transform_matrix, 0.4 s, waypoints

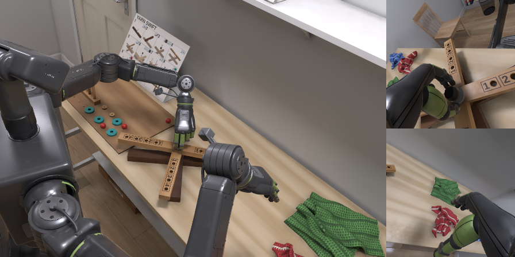R 459 -316 366, 0 0 -100, 100 0 0, 96, tips 15 -12 123, 21 106 124, 4 106 125, -13 107 122, -28 104 102. L 513 143 115, 0 0 -100, 42 91 0, 39, tips 14 -20 124, 24 -74 126, 6 -74 126, -10 -40 65, -21 -40 58. Base. Camera 74 -659 1023, 39 63 -67, 89 -45 9
right matrix: 0.001 1.000 -0.002 0.459 1.000 -0.001 0.001 -0.316 0.001 -0.002 -1.000 0.366; gripper: 0.096; thumb: 0.015 -0.012 0.123; index: 0.021 0.106 0.124; middle: 0.004 0.106 0.125; ring: -0.013 0.107 0.122; little: -0.028 0.104 0.102
left matrix: -0.906 0.423 -0.001 0.513 0.423 0.906 0.002 0.143 0.002 0.001 -1.000 0.115; gripper: 0.039; thumb: 0.014 -0.020 0.124; index: 0.024 -0.074 0.126; middle: 0.006 -0.074 0.126; ring: -0.010 -0.040 0.065; little: -0.021 -0.040 0.058
base: 0.000 0.000 0.000

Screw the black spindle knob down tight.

right matrix: 0.001 1.000 -0.003 0.458 1.000 -0.001 0.000 -0.315 0.000 -0.003 -1.000 0.366
left matrix: -0.944 -0.331 0.003 0.514 -0.331 0.944 0.001 0.144 -0.003 0.000 -1.000 0.116; middle: 0.007 -0.074 0.126; ring: -0.010 -0.040 0.066; little: -0.021 -0.040 0.059
